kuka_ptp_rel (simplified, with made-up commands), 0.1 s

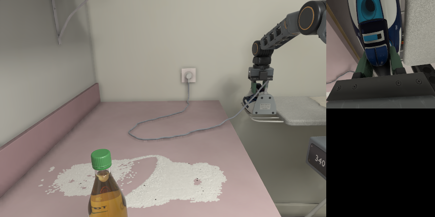R joints 87 59 57 0 64 -169, 97 -605 115, 0 0 -100, -99 14 0, 37. Torso joints 531. Camera 586 457 405, -4 -95 -32, -100 5 -3

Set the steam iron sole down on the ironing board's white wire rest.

PTP_REL {A1 -0.01, A2 0.39, A3 -0.25, A4 0.00, A5 -0.13, A6 0.01}
GRIP(26.8)
